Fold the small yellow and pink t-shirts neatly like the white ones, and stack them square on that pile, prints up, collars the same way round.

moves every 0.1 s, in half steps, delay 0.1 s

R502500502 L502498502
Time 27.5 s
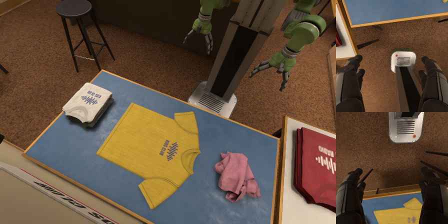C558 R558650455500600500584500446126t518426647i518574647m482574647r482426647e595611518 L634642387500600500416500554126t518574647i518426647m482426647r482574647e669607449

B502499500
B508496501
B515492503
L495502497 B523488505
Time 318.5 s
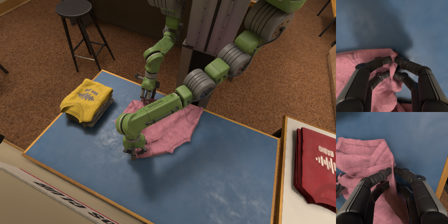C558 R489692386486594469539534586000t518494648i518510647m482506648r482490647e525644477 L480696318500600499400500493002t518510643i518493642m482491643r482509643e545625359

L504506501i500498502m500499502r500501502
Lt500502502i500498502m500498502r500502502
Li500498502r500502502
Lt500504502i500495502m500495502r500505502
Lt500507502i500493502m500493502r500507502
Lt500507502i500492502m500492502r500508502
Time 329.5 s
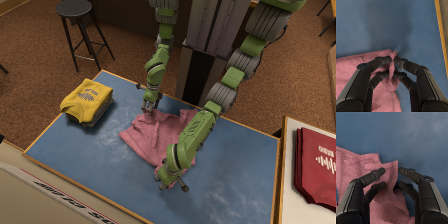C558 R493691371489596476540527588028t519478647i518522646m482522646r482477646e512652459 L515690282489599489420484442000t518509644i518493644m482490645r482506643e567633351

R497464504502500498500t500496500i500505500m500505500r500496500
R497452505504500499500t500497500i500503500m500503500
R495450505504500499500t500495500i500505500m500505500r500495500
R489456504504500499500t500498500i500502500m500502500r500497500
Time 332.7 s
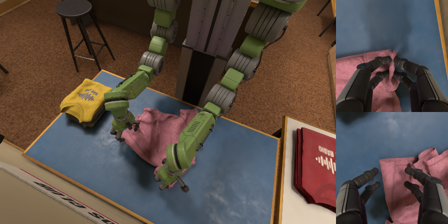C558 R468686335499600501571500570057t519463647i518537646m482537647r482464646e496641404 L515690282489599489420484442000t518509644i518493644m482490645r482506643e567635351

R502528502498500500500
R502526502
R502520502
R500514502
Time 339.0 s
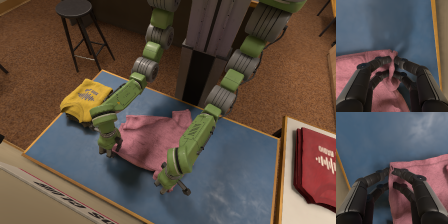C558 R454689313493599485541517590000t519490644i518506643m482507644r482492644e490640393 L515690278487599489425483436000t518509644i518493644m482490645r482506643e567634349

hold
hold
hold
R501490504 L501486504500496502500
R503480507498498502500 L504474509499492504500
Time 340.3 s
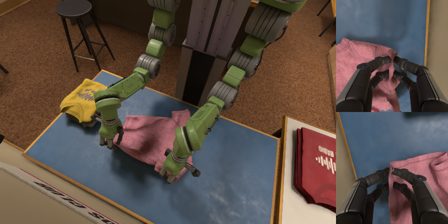C558 R456679319490597477540525588000t519490644i518506643m482507644r482492644e493642401 L518675286485597480442475422000t518509644i518493644m482490645r482506643e572638358

R517488534493500503500 L521484547493478505500
R517490536491500504500 L522486550493478503500
R517494536491500504500 L521492547493478503500
R515498534493500503500m500469481 L519496545493478503500
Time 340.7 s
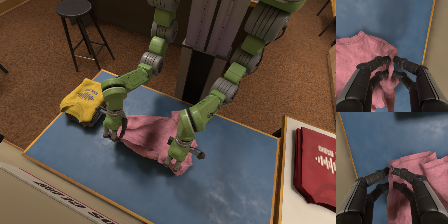C558 R459677326487595471539532587000t519490644i518506643m482507644r482492644e497645409 L522671295486595472456468416000t518509644i518493644m482490645r482506643e577642368

R514502532493500503500 L520504543493480503500
R514508530493500503500 L520512543493480503500
R514514530493500503500 L518522543493480503500
R514518530493500505500 L518528543493482503500
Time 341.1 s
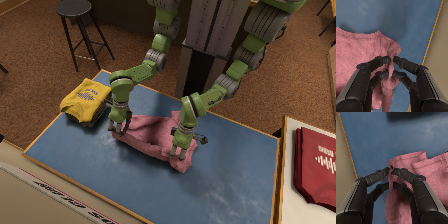C558 R462677332485593466538537585000t519490644i518506643m482507644r482492644e501648418 L526672304488593465471463412000t518509644i518493644m482490645r482506643e582646377

R512522529493500505500t499522488 L516532540491482502500
R513522527491500504500 L517534536491482502500
R513522525491500502500 L515536534494484501500
R511522525493500503500t500522488r500531481 L514536532494484501500
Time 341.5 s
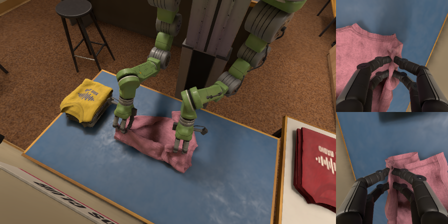C558 R465682338482590461537543582000t519490645i518506643m482507644r482492644e506652428 L530678312492590458484457411000t518509644i518493644m482490645r482506643e589651386

R512524523493500505500 L512536529492484500500
R512524523493500505500 L511538527492486500500
R508520518493500503500i500471481m500469480 L508532520494490501500
R505514513496500501500 L507524514496492501500
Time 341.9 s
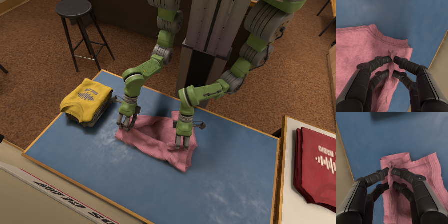C558 R467687342480588456536548580000t519490645i518506643m482507644r482492644e510653437 L532686318496588452494452412000t518509644i518493644m482490645r482506643e594654391

R503508507 L505512507
L501504504
L500500502
hold
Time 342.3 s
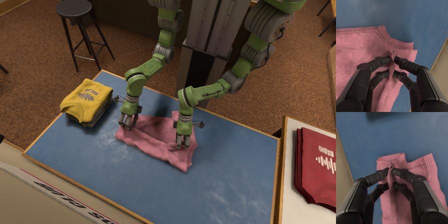C558 R467689344480587455536550579000t519490645i518506643m482507644r482492644e511654440 L533690320498587450497450413000t518509644i518493644m482490645r482506643e596655393

hold
hold
Rt500521489i500472483m500471482r500530482 L502498502502500500500
R502498500504500499500t500518491i500475486m500474485r500526485 L502496500506500499500t501481490i500527484m500529483r500475485
R502498500509500496500t500514494i500482491m500480490r500520490 L500496500508502500500t501485493i500522489m500524487r500480489
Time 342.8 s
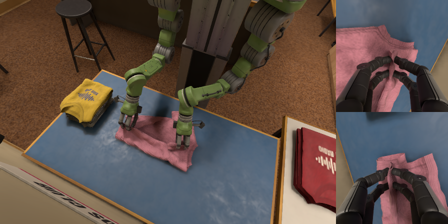C558 R467689344480587455536549579000t519490645i518506643m482507644r482492644e511654440 L533690320498587452497451413000t518509644i518493644m482490645r482506643e596655392

R500498500509500494500t500512495i500484493m500483492r500517492 L500496500513502499500t501487494i500519490m500522489r500483491
R500498500511500496500t500508497i500490496m500488495r500512495 L502498500515502499500t500491496i500513494m500516493r500488494
R502494500511498496500t500501499i500501500m500499499r500501499 L502496500515502499500t501500500i500501500m500503499r500500499
R502494502511500494500t500493501i500511502m500509502r500491502 L502496500513502499500t500508502i500491503m500493502r500510503
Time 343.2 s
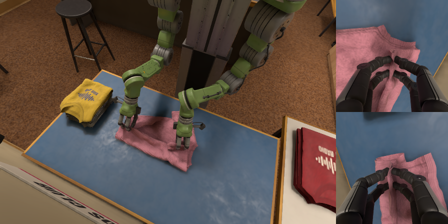C558 R467689344483591462537542583000t519490646i518506644m482507645r482492645e509653436 L533689320498592460495460409001t518510645i518493644m482490645r482507644e594654390

R502494502511500494500t500495501i500509502m500508502r500493502 L502494500513502499500t500507502
R502496502511500496500t500490501i500514502m500513502r500488502 L502494500515502499500t500511502i500486502m500487502r500514503
R500494500511500496500t500497501i500505501m500505501r500495501 L502496502515502499500t500503500i500495500m500496500r500505501
R500494500511500496500t500493500i500508500m500508500r500492500 L502496502513502499500t500506500i500493500m500493500r500507500
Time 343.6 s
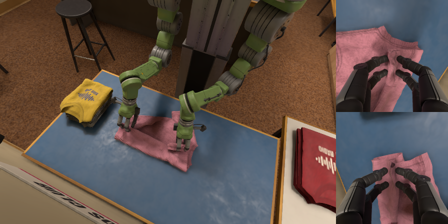C558 R467688344486594469538534586019t519482646i518517646m482517647r482483647e507652431 L533689320498595469493469405021t518519647i518482647m482481647r482519647e591652387

R502492502511498496500t500498500i500502500m500502500r500498500 L501496504513500499500t500501500i500498500m500499500r500501500
R505490507509494496500t500494500i500506500m500506500r500494500 L501496513514500501500t500504500i500495500m500495500r500504500
R505488513509492496500t500498500i500502500m500502500r500498500 L503494523514500501500i500497500m500498500r500502500
R508488520511490496500t500495500i500506500m500505500r500495500 L507496536513500499500t500503500i500496500m500496500r500504500
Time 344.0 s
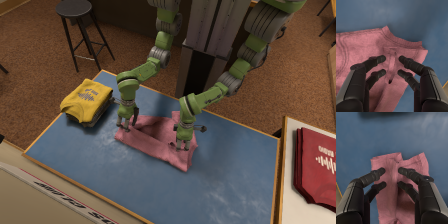C558 R468687345490597476537526589029t519477647i518522646m482522647r482477647e505650427 L533688322498598479493479403029t518522647i518478647m482478647r482522647e589651385

R508486522509490496500t500498500i500502500m500502500r500498500 L507496546513500499500i500498500m500498500r500502500
R507486524509490496500t500496500i500505500m500505500r500495500 L506496550513498499500t500502500i500498500m500498500r500503500
R507484524509488498500t500498500i500502500m500503500r500497500 L504490548510496500500
R506480522509486498500t500497500i500504500m500504500r500496500 L504478550508492500500m500499500r500501500
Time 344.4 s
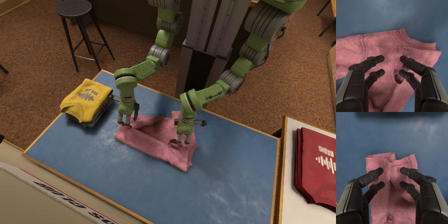C558 R469684350494598482531519593037t519473647i518527646m482527647r482473647e505648426 L534687332499599487494487401034t518525647i518475647m482475647r482525647e590649387

R505478524509486498500i500502500r500498500 L506466550508488500500
R503478523509486498500t500497500i500503500m500502500r500498500 L505460552506488499500
R503482523509486498500m500502500r500498500 L505460554506488499500
R502486521509486498500 L505472556506488499500
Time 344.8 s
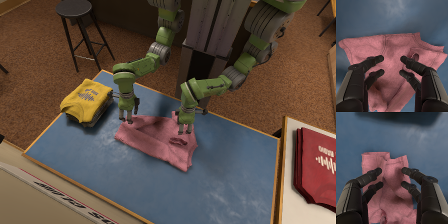C558 R470680354497599488521513597043t519470647i518530647m482530647r482471647e505644427 L535680342500600492501492400035t518526647i518474647m482474647r482526647e593646390

R502492521508486500500 L505486556506488501500
R502498521508488500500 L505496556506488501500
R504504521508490500500 L504504558506488499500
R502508519508490500500 L504510560506488499500
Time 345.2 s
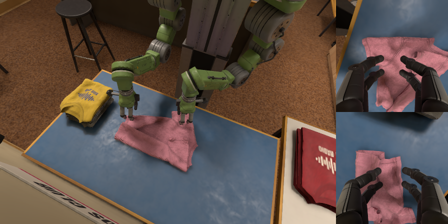C558 R470679359499600493512507599045t519469647i518531647m482531647r482469647e505641427 L536677354500600496510496401035t518526647i518474647m482474647r482526647e597644393

R503512517508488500500 L504514560506490501500
R501510515506490499500 L503516552504492501500
R502508511504494499500 L502516537504494501500
R501504506 L502510521502496500500
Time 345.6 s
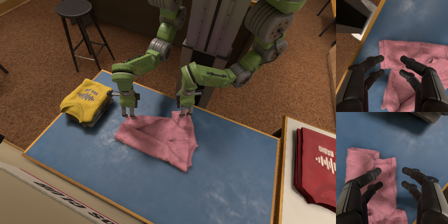C558 R471681362500600499504501600045t519469647i518531647m482531647r482469647e505640428 L536681366500600499517499402035t518526647i518474647m482474647r482526647e602646395

R502502502
hold
hold
hold
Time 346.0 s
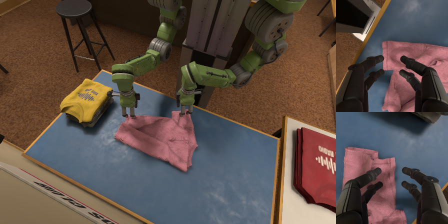C558 R471681362500600499504501600045t519469647i518531647m482531647r482469647e505640428 L536681367500600499519499402035t518526647i518474647m482474647r482526647e602647396

hold
hold
L500500502
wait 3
R502504502t500501500i500499500m500499500r500501500 L502504500
R502512502502500500500t500503500i500497500m500497500r500503500 L504512499
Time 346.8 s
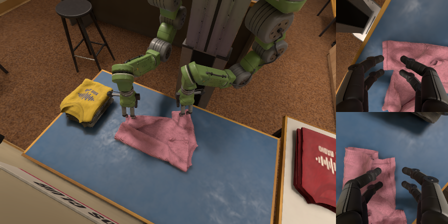C558 R471681362500600499504501600045t519469647i518531647m482531647r482469647e505640428 L536682367500600499518499402035t518526647i518474647m482474647r482526647e602647396

R502520500t500504499i500495499m500495499r500505499 L505520497e505504503
R502526500t500510497i500486496m500485496r500514496 L505526497e509500504
R500528500t500504500i500496500m500496500r500504500 L504528499502500500500e509500504
R500528502t500506499i500492498m500491498r500509498e500508500 L504528499e507506504
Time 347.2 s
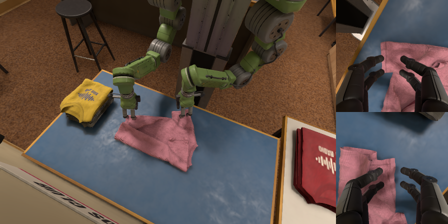C558 R471686363500600500504500600034t519474646i518525645m482525646r482475646e505642429 L537686367500600499518499402035t518526647i518474647m482474647r482526647e603648396

R502528502t500498502i500504502m500504502r500497502 L504528499
R502528502t500498501r500497501 L502528500
R502522500 L502524500
R500516502 L502518500
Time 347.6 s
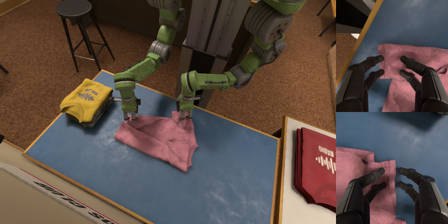C558 R471692363500600500504500600030t519476646i518523646m482522646r482478646e506644429 L537692366500600500518500402035t518526647i518474647m482474647r482526647e605650397

R502508502
hold
L502500502
hold
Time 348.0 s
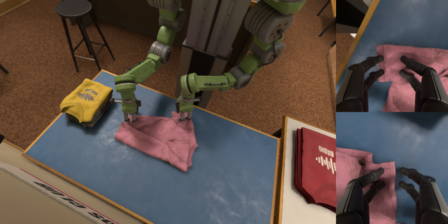C558 R471694363500600500504500600033t519476647i518524646m482524647r482476646e506645430 L537694366500600500518500402035t518526647i518474647m482474647r482526647e605651397

hold
R500500500502500500500
hold
R502500500 L502502500
R502502502 L502504500
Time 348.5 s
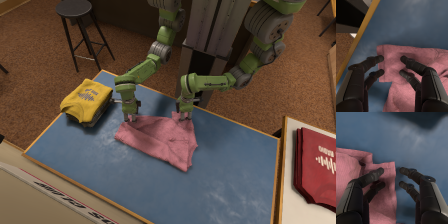C558 R471694363500600501504499600033t519476647i518525646m482524647r482476646e506645429 L537694366500600500518500402035t518526647i518474647m482474647r482526647e605651397

hold
L500500502
R502500500 L500502502
R502502500
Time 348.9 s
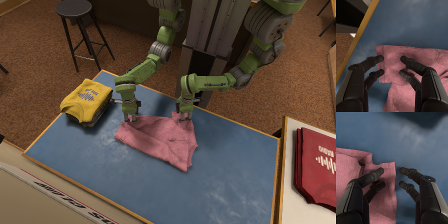C558 R471695363500600501504499600033t519476647i518525646m482524647r482476646e506645429 L538695366500600500519500402035t518526647i518474647m482474647r482526647e605651397

L502504502
hold
R500500502
R500502502 L502504500
